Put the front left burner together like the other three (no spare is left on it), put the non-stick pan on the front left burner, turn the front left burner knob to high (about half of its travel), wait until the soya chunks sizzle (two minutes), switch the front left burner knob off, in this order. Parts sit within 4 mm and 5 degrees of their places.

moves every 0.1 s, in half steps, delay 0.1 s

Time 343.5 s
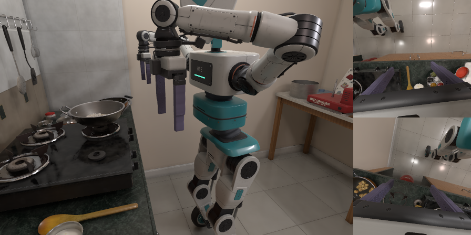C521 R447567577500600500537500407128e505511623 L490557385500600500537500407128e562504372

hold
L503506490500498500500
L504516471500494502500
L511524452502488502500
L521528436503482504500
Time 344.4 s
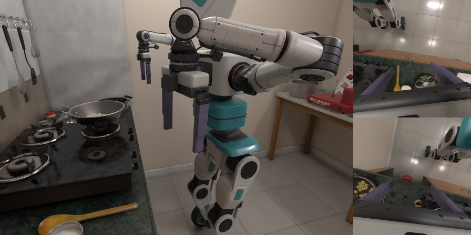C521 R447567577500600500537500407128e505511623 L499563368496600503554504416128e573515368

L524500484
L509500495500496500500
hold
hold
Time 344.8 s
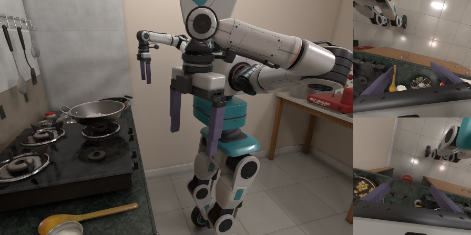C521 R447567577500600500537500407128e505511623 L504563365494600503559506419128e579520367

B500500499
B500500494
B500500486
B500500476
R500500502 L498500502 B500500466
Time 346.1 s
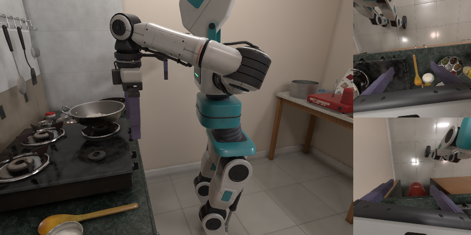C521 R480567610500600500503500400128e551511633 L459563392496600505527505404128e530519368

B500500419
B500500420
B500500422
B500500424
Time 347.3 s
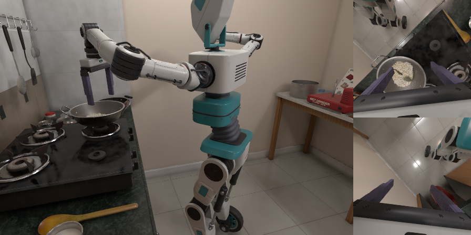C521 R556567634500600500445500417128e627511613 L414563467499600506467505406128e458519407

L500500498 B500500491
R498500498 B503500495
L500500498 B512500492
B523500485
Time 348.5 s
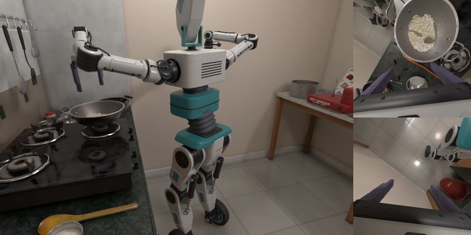C521 R555567657500600500428500431128e619511620 L379563526501600506447506416128e409520457

B564497457
B560497459
B554498463
B547499468
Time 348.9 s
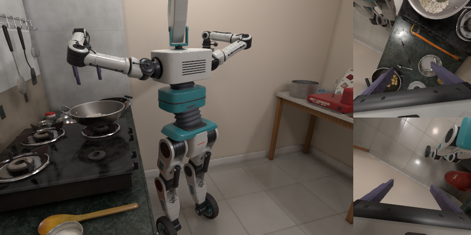C521 R554567674500600500419500441128e613511629 L362563568502600506436505423128e382520495

B538499473
B529499480
B518500487
R500498498 L501498496 B508500495
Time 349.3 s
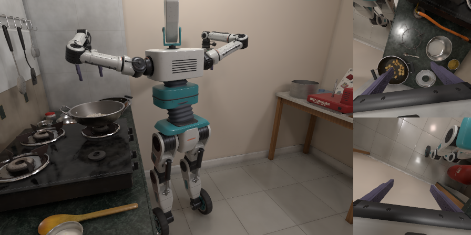C521 R555567685500600500414500448128e610511634 L355564594502600505430505429128e369520521

hold
hold
hold
hold
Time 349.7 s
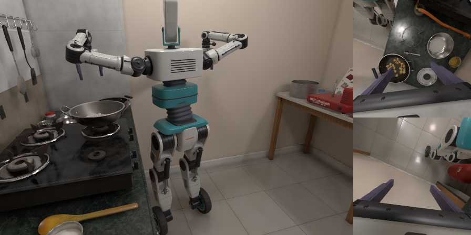C521 R555567686500600500414500449128e609511635 L354563597502600506429506430128e367520523

L474500500502492500487
L447500499504484497465
L423502499504478497500
L407502499506474497460
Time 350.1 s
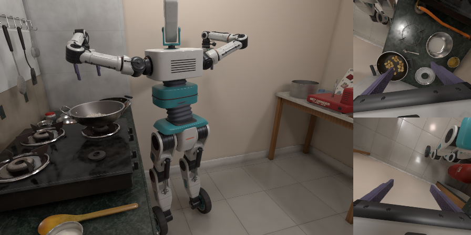C521 R555567686500600500414500449128e609511635 L349563597503600507433507426128e367520524

L401502500506470499460
L399504500506468499460
L401516500506468499470
L405528500508466499475
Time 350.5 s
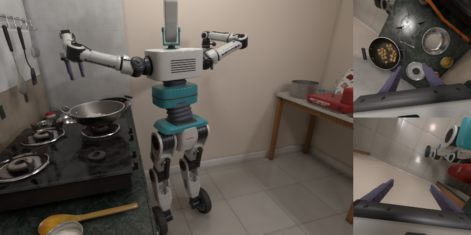C521 R554567686500600500414500449128e609511635 L331564597503599511448511415070e366518529

L415544500508466499500
L425560501506466499493e490524528
L441578500506468499500e490536514
L456590500506470499500
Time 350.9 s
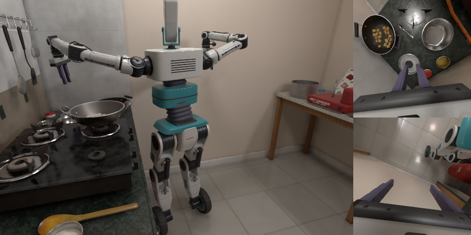C521 R554567686500600500414500449128e609511635 L310573597502598517474517405028e364520537

L474596500506472499500
L486598502506476499500
L494600501506478499500
L496598501506478499500
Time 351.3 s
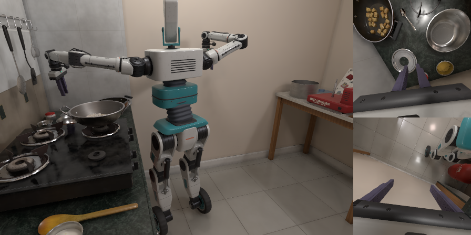C521 R554567686500600500414500449128e609511635 L303593597500598521495521402028e363529536

L496598501504480499500
L496592501504482499500
L498574500504484499500
L500552498504488499500
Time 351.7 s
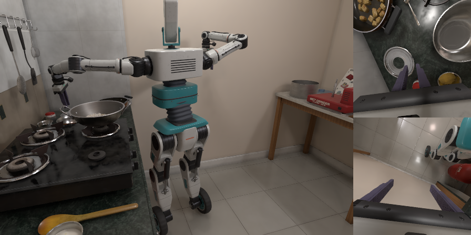C521 R554567686500600500414500449128e609511635 L302615597497597524510524403028e362535535

L500526500
L500508500
hold
hold
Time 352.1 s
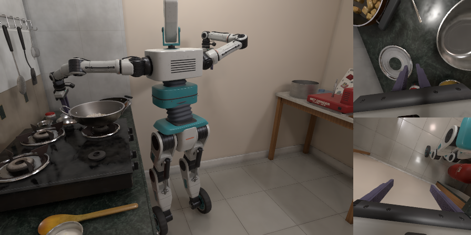C521 R554567686500600500414500449128e609511635 L302622597496597526515526405028e362538535

hold
L499520504
L495540509
L496552513
L496554513
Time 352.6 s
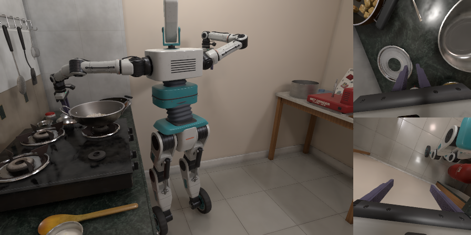C521 R555567686500600500414500449128e609511635 L302626598496597526515526405028e362539537

L497546510
L497534508
L499518506
hold
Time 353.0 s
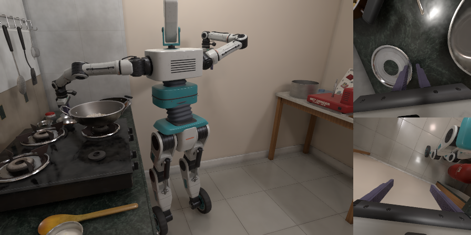C521 R554567686500600500414500449128e609511635 L301636600496597526515526405028e361544543

hold
hold
L500502502500500500472
hold
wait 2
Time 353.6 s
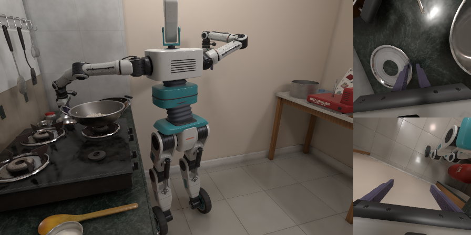C521 R555567686500600500414500449128e609511635 L301636600496597525515525404028e361544543

L500502502
hold
hold
hold
L502488498500498500500
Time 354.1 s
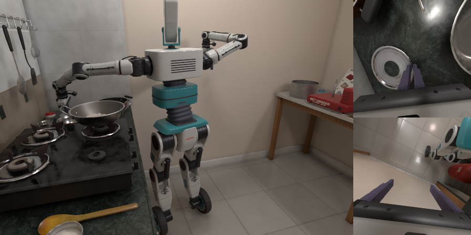C521 R555567686500600500414500449128e609511635 L301636601496597526515526405010e361544543

L504464497500494500500
L510436497500490500500
L517414491500484500500
L521402491502478500500
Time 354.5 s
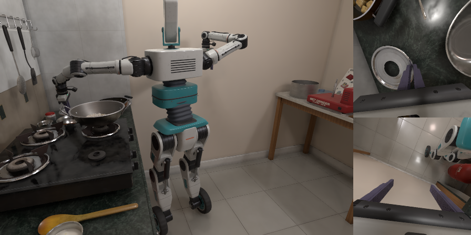C521 R554567686500600500414500449128e609511635 L302627600494597525520525405010e361540539

L523402491502476498500
L523402491500476498500
L523402491500476500500
L516408488500476500500
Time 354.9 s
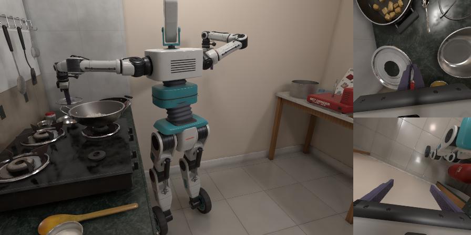C521 R554567686500600500414500449128e609511635 L307605597490597523537526411010e364535527

L506418483502474498500e506484485
L489442481500476498500
L475472481500480500500
L474494486500486500500
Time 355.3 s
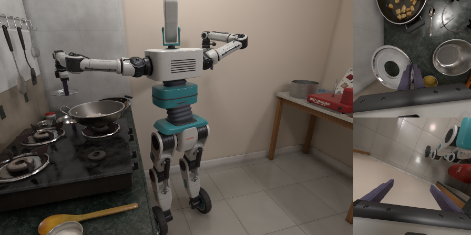C521 R555567686500600500414500449128e609511635 L307590593486597521553525419010e365532522

L485500494
hold
L500500500500500502500
hold
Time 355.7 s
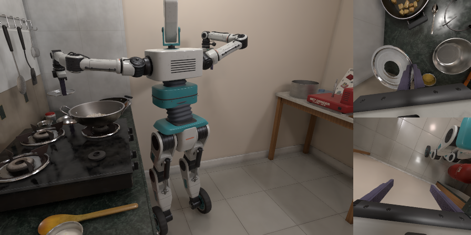C521 R554567686500600500414500449128e609511635 L304590592485597521556525421010e365532523

hold
B498500503
B495500510
B491500521
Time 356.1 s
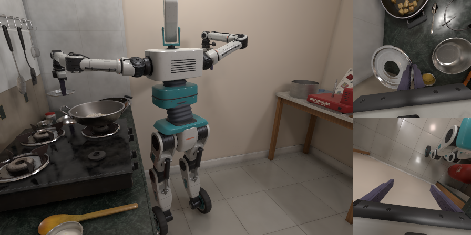C521 R554567686500600500414500448128e609511635 L304590591485597520557525422010e365532523

B487500533
L499500496 B482499543
R498500500 B478499552
B474499560
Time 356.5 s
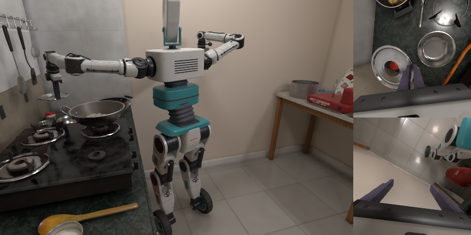C521 R544567686500600500420500440128e605511641 L306590564483597519565525428010e373532506

L500498498 B472498567
B470498573
R500500500 L502498498 B468498577
B467498578
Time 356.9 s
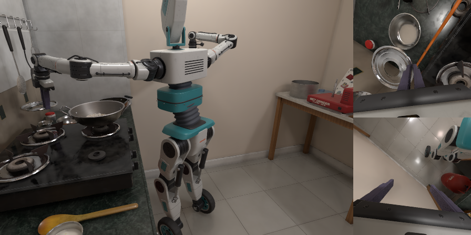C521 R528567684500600500432500426128e595511651 L316590521480597515577525441010e394532473

B467497578
B468497577
B469498575
R500500500 B471498570
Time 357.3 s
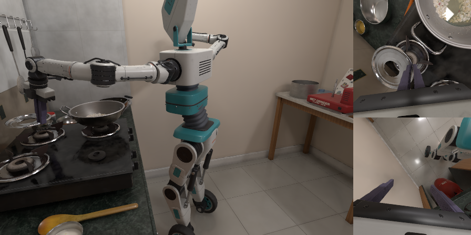C521 R506567675500600500454500411128e581511661 L345590462476597510590526464010e428532440

B474498563
B477499556
L499498504 B480499548
B484499538
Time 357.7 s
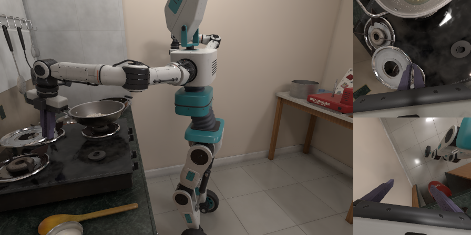C521 R493567667500600500470500405128e567511666 L370590430475597506594526479010e461532419

R500500502 L498500502 B489500527
B493500516
R500500502 L495500505
L496500503
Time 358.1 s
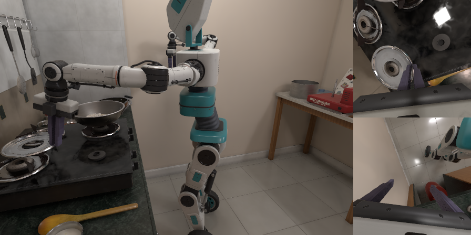C521 R487567662500600500479500402128e561511667 L386590415475597503596526488010e477532412

hold
hold
hold
hold
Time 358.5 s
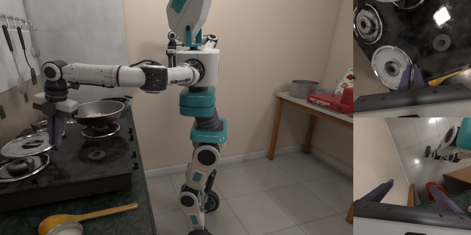C521 R488567662500600500478500402128e562511667 L385590415475597503596525487010e477532412

hold
L520500513500492500500
L542498526500482500500
L560498536500472502500
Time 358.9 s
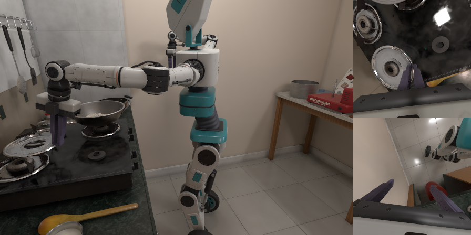C521 R488567662500600500478500402128e562511667 L388590417475597502596525492010e478532412

L571498544500468500500
L576498548502466500500
L578500549502466500500
L580500549502466500500
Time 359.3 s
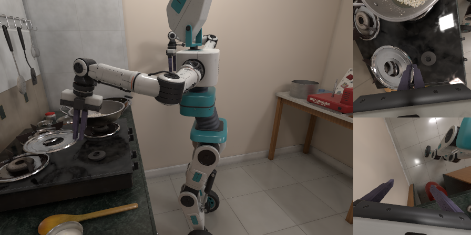C521 R488567662500600500478500402128e562511667 L403590426474596495595526515010e489540407

L580500547502466498500
L578504547502464498500
L575514544500464498500
L566538537500468498500e520522499
